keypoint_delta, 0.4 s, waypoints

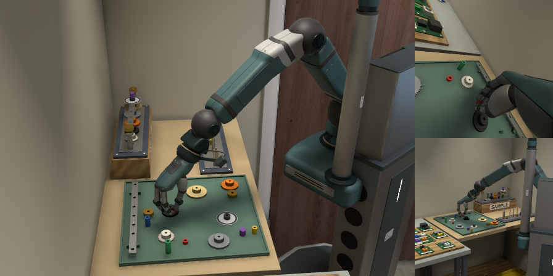R -90 793 1028, 0 100 0, -85 0 -53, 6, tips 15 36 125, 23 56 125, 6 57 126. Base. Camera 1641, 0 49 87, 100 0 0

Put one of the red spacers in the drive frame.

R524479578495501495503501505t500505499i500498499m500497499
